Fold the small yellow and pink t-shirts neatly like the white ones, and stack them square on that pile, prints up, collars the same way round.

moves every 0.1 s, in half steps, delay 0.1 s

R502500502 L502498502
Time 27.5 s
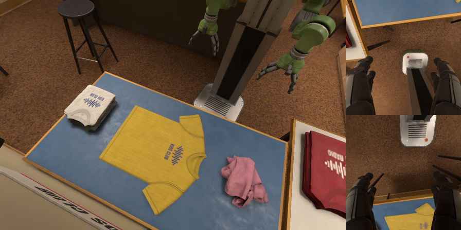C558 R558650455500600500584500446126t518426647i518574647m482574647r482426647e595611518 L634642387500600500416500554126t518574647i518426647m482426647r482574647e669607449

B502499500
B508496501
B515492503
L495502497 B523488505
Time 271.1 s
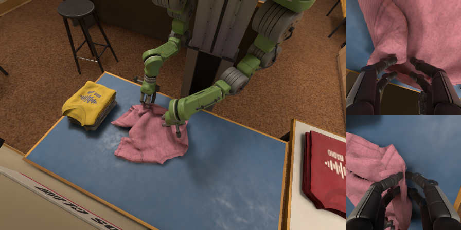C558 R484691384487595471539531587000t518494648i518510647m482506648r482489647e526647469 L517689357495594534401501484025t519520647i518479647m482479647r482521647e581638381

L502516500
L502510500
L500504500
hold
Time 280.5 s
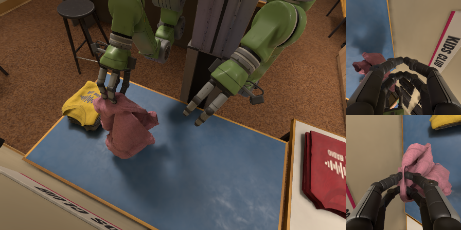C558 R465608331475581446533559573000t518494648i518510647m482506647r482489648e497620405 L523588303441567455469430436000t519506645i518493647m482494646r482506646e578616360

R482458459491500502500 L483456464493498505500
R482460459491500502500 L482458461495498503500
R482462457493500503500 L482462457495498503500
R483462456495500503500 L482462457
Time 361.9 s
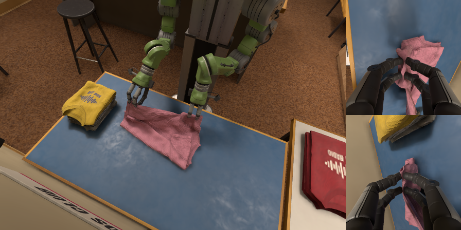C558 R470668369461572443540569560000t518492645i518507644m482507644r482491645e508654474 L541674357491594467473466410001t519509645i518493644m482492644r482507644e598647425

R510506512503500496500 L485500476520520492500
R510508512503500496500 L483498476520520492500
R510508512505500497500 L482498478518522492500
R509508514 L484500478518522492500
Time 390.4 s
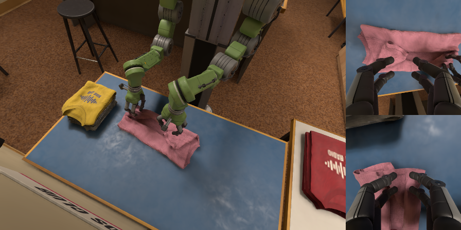C558 R468694376492598485547517587025t518479647i518521647m482521647r482479647e502651454 L513666338491599505414490550039t519528647i518472646m482472647r482527647e568626390

R502500502
Ri500501500
Rm500501500
hold
Ri500501500
R502498500
R500492500
R500484498500502500500t500499500i500502500m500502501
R500474498502504498500i500501500m500501500
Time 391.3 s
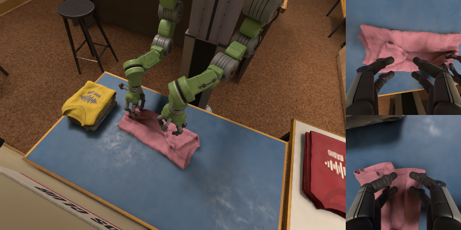C558 R468693376492598485547517587026t518479647i518521646m482521646r482479647e502651454 L513666338491599505414490550039t519528647i518472646m482472647r482527647e568626390

R500464498504504499500t500499500i500501500r500499500
R500458500504504499500
R500456502502508498500t500498500i500502500m500502500r500497500
R491452512502518498500
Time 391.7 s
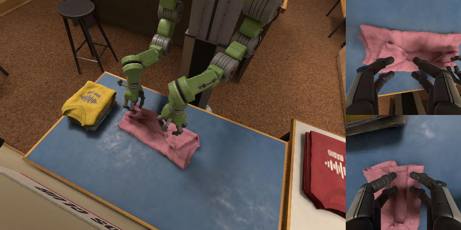C558 R468686375492599487550515586028t518478647i518522647m482522646r482478647e501648451 L513666338491599505414490550039t519528647i518472646m482472647r482527647e568626390

R485448523503530496500t500498500i500502500m500502500
R474444537503534496500t500498500i500502500m500502500r500498500
R465444548504536499500t500498500i500502500m500502500r500498500
R462452553504536499500t500497500i500503500m500503500r500497500
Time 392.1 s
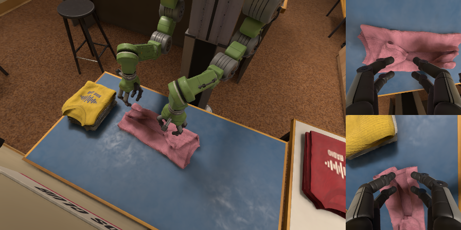C558 R464674381492599490567513573033t518476647i518524647m482524647r482475647e500644450 L513666338491599505414490550039t519528647i518472646m482472647r482527647e568626390

R462460555503534496500
R462468555503534496500t500497500i500503500m500503500r500497500
R462474555502536498500
R462478555502536498500t500497500i500503500m500503500r500497500
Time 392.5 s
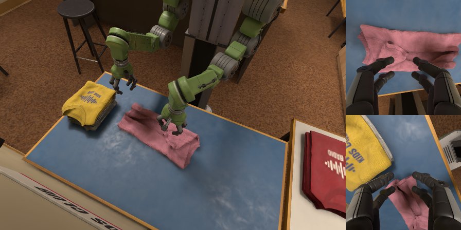C558 R455666392492599494584510554039t518472647i518528647m482527647r482472647e500638453 L513666338491599505414490550039t519528647i518472646m482472647r482527647e568626390

R461480557502534498500
R461484559502534498500t500497500i500503500m500503500r500497500
R461488559502534498500
R465492550502528498500i500502500m500502500
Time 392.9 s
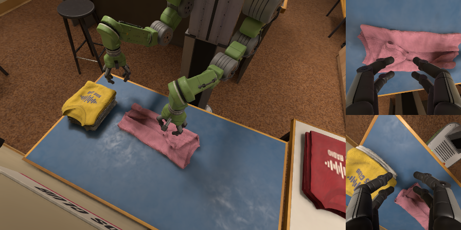C558 R447663405493600496595508531045t518469647i518530647m482530647r482470647e500634456 L513666338491599505414490550039t519528647i518472646m482472647r482527647e568626390

R476494538502520498500
R488498520502510500500e503482505 Le498502500
hold
hold
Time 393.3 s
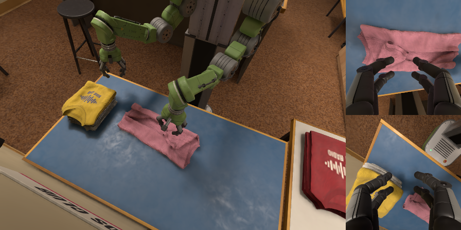C558 R442662411493600498598507519047t518468647i518532647m482531647r482469647e500631458 L513666338491599505414490550039t519528647i518472646m482472647r482527647e568626390

hold
hold
R502498502
L492500507
L474500517
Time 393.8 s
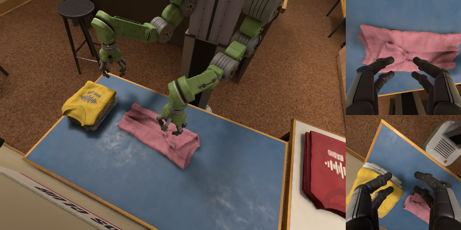C558 R442662411493600499598507519047t518468647i518532647m482532647r482469647e500630458 L513666338491599505414490550039t519528647i518472646m482472647r482527647e567627390

L451500529
L430502540498500498500
L421502545e450506504
L421504545498502498500e452504504
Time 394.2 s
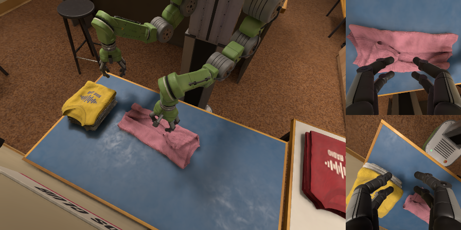C558 R442662411493600499598507519047t518468647i518532647m482532647r482469647e500630458 L503666343492600505414491550039t519528647i518472646m482472647r482527647e562626391

L428506542
L433506539498502500500
L439510536498500500500
L446512534498500500500
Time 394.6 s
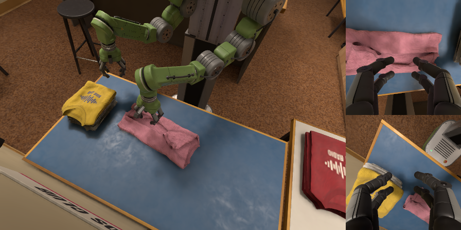C558 R442662411493600499598507519047t518468647i518532647m482532647r482469647e500631458 L487668352494600504414493551039t519528647i518472646m482472647r482527647e552626392

L451514530
L455516527500502500500
L460518524
L464524523
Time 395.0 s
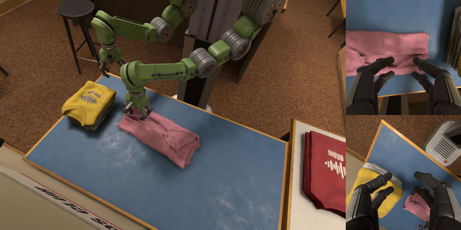C558 R442662411493600499598507519047t518468647i518532647m482532647r482469647e500631458 L476671358496600503415495552039t519528647i518472646m482472647r482527647e544625393

L469532522
L472536519
L479534514
L485526511
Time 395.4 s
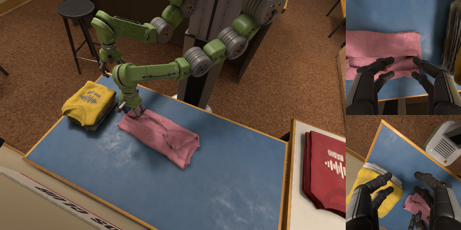C558 R442662411493600499598507519047t518468647i518532647m482532647r482469647e500631458 L468678363496600503415495552039t519528647i518472646m482472647r482527647e539625395

L492516507
L499506504
hold
L504498501
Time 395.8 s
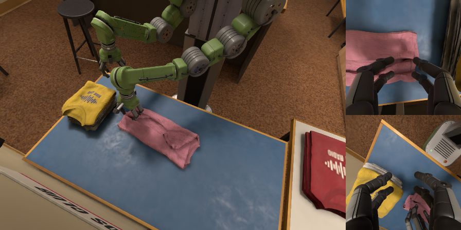C558 R442662411493600499598507519047t518468647i518532647m482532647r482469647e500631458 L465682364496600503415495552039t519528647i518472646m482472647r482527647e538625395

hold
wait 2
L504498499
hold
hold
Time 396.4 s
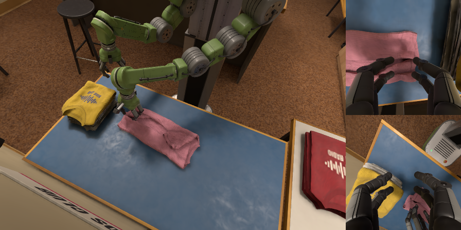C558 R442662411493600499598507519047t518468647i518532647m482532647r482469647e500631458 L466682364495600503415494552039t519528647i518472646m482472647r482527647e538626395

hold
L504504501
L504510501498500500500
L504516501498500498500
L504520501496500497500
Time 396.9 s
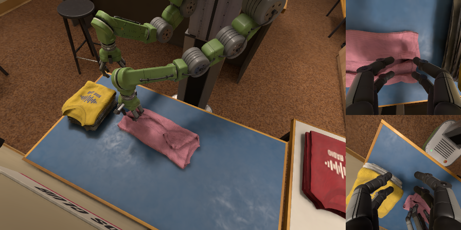C558 R442662411493600499598507519047t518468647i518532647m482532647r482469647e500631458 L466684364496600503415495552039t519528647i518472646m482472647r482527647e539626395

L504524501496500497500
L506526501
L504524501498500498500
L506524501498500498500
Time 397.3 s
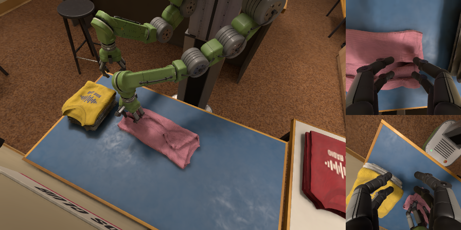C558 R442662411493600499598507519047t518468647i518532647m482532647r482469647e500631458 L466689364498600501415498552039t519528647i518472646m482472647r482527647e538627396

L504518501498500498500
L504512501
L502504500498500500500
hold
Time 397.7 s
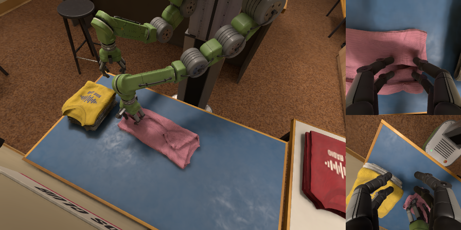C558 R442662411493600499598507519047t518468647i518532647m482532647r482469647e500631458 L467693364500600500415500552039t519528647i518472646m482472647r482527647e537627396

hold
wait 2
L504500501
L504504501
L502506500
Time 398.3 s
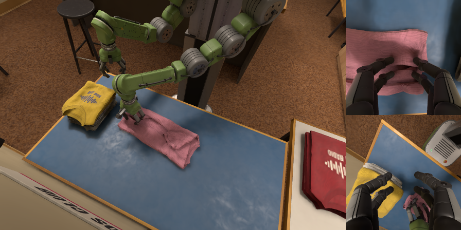C558 R442662411493600499598507519047t518468647i518532647m482532647r482469647e500631458 L467693364500600500415500552039t519528647i518472646m482472647r482527647e537627396

L502506500
L504506503
L504506503r500501500
L502506500
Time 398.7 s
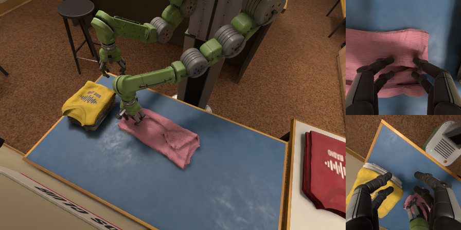C558 R442662411493600499598507519047t518468647i518532647m482532647r482469647e500631458 L467695364500600500415500552039t519528647i518472646m482472647r482527647e537628396

L504508501
hold
Li500500501
Lt499501500r500502501
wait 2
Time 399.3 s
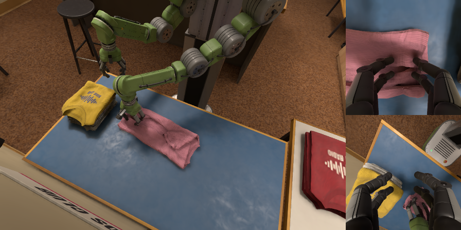C558 R442662411493600499598507519047t518468647i518532647m482532647r482469647e500631458 L467695363499600499414500552039t518528647i518472647m482472647r482527646e537628396

L504508503r500502501
hold
Li500499501r500503501
Lt501501500
hold
Lt501500500i500500501m500501500r500502501
L506508501t500498499i500504499m500504499r500497499
Lt500494499i500509498m500509498r500492498
L506506499t500488497i500517495m500517495r500483495
Lt500483495i500524492m500523492r500476492
L508504500t500482494i500525491m500524491r500476491
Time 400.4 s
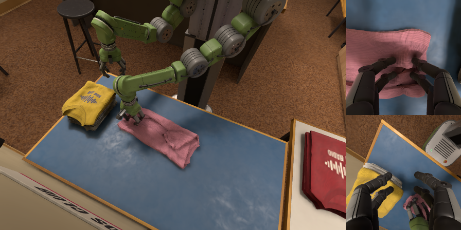C558 R442662411493600499598507519047t518468647i518532647m482532647r482469647e500631458 L467695363500600499415500552026t519522645i518479645m482480645r482520644e537628396

Lt500491498i500513496m500512496r500488496
L506502499t500496500i500505499m500506499r500494499
L506504499t500501502i500497502m500499502r500501502
Lt500506503i500490504m500492504r500509504
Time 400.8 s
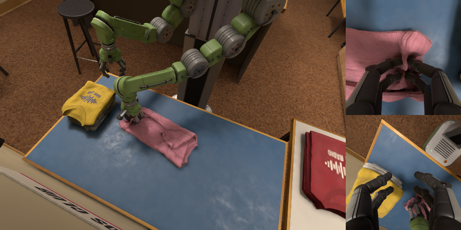C558 R442662411493600499598507519047t518468647i518532647m482532647r482469647e500631458 L468696363500600499415500552004t519513643i518493642m482491642r482509642e538628396

L506506499t500506503i500489505m500491504r500509504
L508508500t500506503i500490504m500491503r500510504
L508508500i500493503m500495502
L508510500t500501501i500500501m500502500r500501501
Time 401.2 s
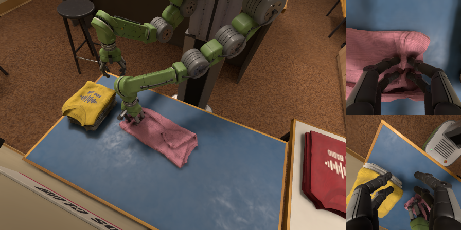C558 R442662411493600499598507519047t518468647i518532647m482532647r482469647e500631458 L468695363499600499415500552014t519516645i518485645m482483646r482515645e538629396

L508510500t500496499i500506499m500509498r500494499
Lt500491496i500513495m500516494r500487495
L508508500t500487495i500518493m500520492r500482493
L508506500t500487494i500519491m500520490r500481491
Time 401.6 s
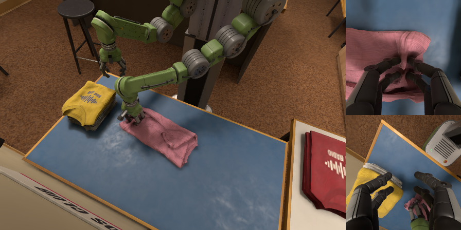C558 R442662411493600499598507519047t518468647i518532647m482532647r482469647e500631458 L468696362499600499415500552007t519513645i518489644m482489645r482511644e539629396

L508506500t500489496i500516493m500517492r500483493
L508506500t500485493i500521489m500523488r500477489
L509508498i500521489
L511508498t500480490i500527484m500528483r500472484
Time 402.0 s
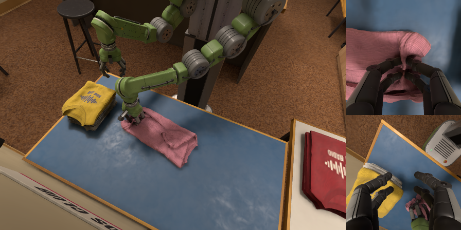C558 R442662411493600499598507519047t518468647i518532647m482532647r482469647e500631458 L469696362499600499415500552002t519510644i518493643m482491644r482509643e539629396

Lm500529482r500471483
L509508498t500479489i500528482m500530481r500470482
L509508498
Li500529482
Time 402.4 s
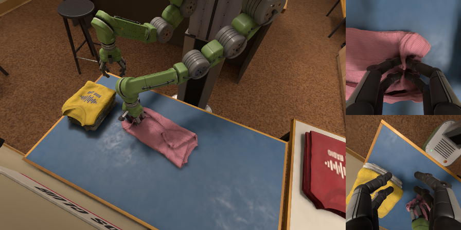C558 R442662411493600499598507519047t518468647i518532647m482532647r482469647e500631458 L469696362499600499415500552001t519510644i518492643m482492644r482509643e540630395

L511508498
hold
hold
hold
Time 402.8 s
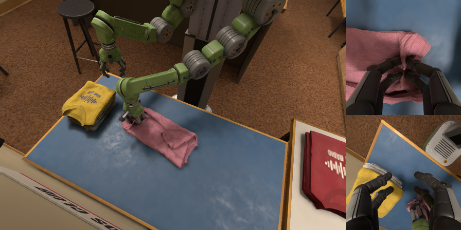C558 R442662411493600499598507519047t518468647i518532647m482532647r482469647e500631458 L470696361499600499415499552001t519510644i518492643m482492644r482509643e540630395

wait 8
L506492499502500500500
L508484500
L511470498504500503500
L511456496505500505500
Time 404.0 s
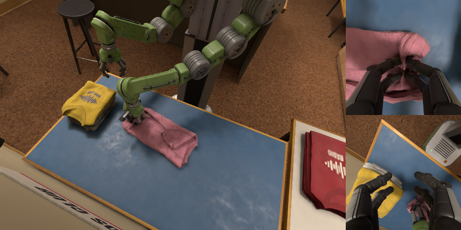C558 R442662411493600499598507519047t518468647i518532647m482532647r482469647e500631458 L471694361499600500415499552001t519510644i518492643m482492644r482509643e541630395

L513448495507500508500
L516448493507500508500
L520450490505500507500
L523452488505500507500
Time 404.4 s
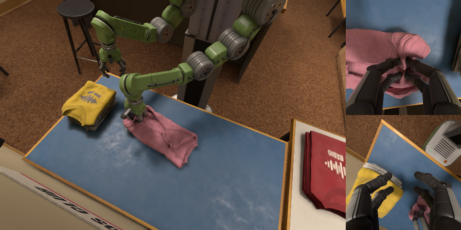C558 R442662411493600499598507519047t518468647i518532647m482532647r482469647e500631458 L473685360494600504415492552001t519510644i518492643m482492644r482509643e544630394

L525456487505500507500
L526460485505500507500
L530460484507500508500
L534462483507500508500
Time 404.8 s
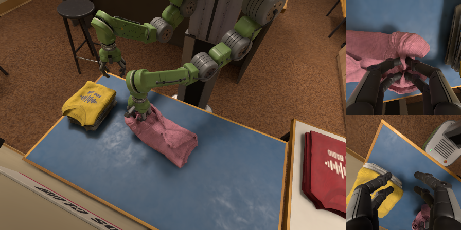C558 R442662411493600499598507519047t518468647i518532647m482532647r482469647e500631458 L477675357488599507415486552001t519510644i518493643m482492644r482509643e549630393

L539466480505500507500
L541470478504500509500
L541478478506500509500
L542486476507500508500m500530481
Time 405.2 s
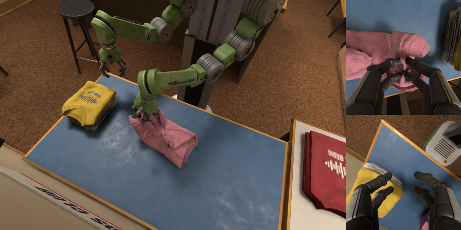C558 R442662411493600499598507519047t518468647i518532647m482532647r482469647e500631458 L485668353482598511417479551001t519510644i518493643m482492644r482509644e555630391

L544490477505500507500
L546492475505500507500
L548494475507500508500t500479488
L548496475507500508500
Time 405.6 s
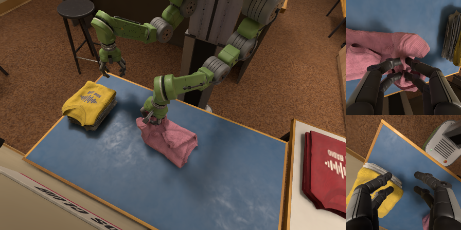C558 R442662411493600499598507519047t518468647i518532647m482532647r482469647e500631458 L493666348476596515418472550001t519510644i518493643m482492644r482509644e561631389

L546500475504500509500
L546504475504500509500
L546512477505500507500
L541520478505500507500
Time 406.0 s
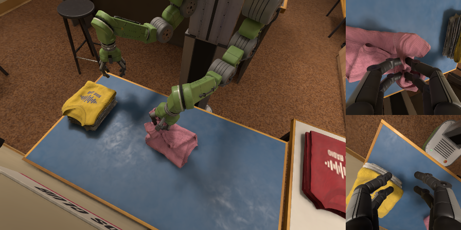C558 R442662411493600499598507519047t518468647i518532647m482532647r482469647e500631458 L503666342470593519420464548001t519510644i518493643m482492644r482509644e568633387

L541526478506500509500
L541530480506500509500
L539530480505500507500
L537530481503500505500
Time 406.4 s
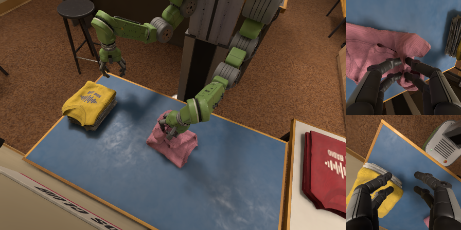C558 R442662411493600499598507519047t518468647i518532647m482532647r482469647e500631458 L511671338464591523422457547001t519510644i518493643m482492644r482509644e573636386

L534530483503500507500
L534534483503500507500
L532536484503500505500
L530536486
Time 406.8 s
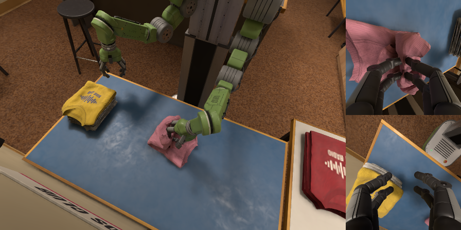C558 R442662411493600499598507519047t518468647i518532647m482532647r482469647e500631458 L518678333460588525425453546001t519510644i518493643m482492644r482509644e577639385

L523530488502500502500
L516524493
L509512498
hold
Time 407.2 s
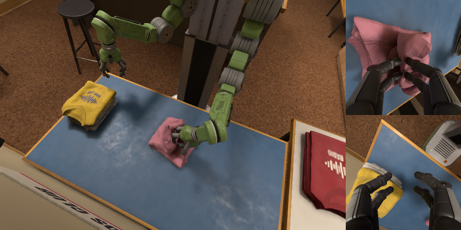C558 R442662411493600499598507519047t518468647i518532647m482532647r482469647e500631458 L523685331458587527426451545001t519510644i518493643m482492644r482509644e579640384

hold
hold
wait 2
L500500502
hold
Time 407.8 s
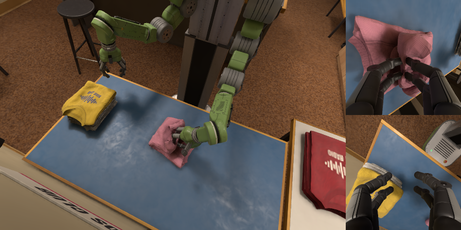C558 R442662411493600499598507519047t518468647i518532647m482532647r482469647e500631458 L523685331459587526425451545001t519510644i518493643m482492644r482509644e580640384

L500498502500500502500
hold
hold
hold
L499498496497500495500
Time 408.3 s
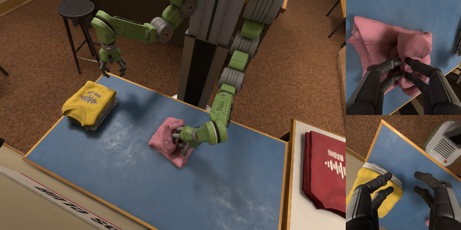C558 R442662411493600499598507519047t518468647i518532647m482532647r482469647e500631458 L523685331458587526426450545001t519510644i518493643m482492644r482509644e580640385

L498498491494500491500
L498498491491500486500
L499500494489500485500t500480490i500526485m500528484r500472484
L501500496489500485500t500483492i500522488m500524487r500476487
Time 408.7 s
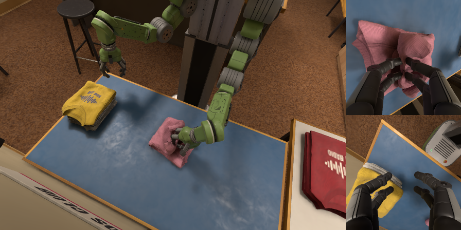C558 R442662411493600499598507519047t518468647i518532647m482532647r482469647e500631458 L523685329463590523423457547001t519510644i518493643m482492644r482509644e578639384

L502500498491500486500t500485493i500520490m500522489r500478489
L504500499492500488500t500490495i500514493m500516492r500484493
L504500499492500488500t500499499i500501499m500502499r500497499
L504500501492500488500t500508502i500490503m500491502r500508502
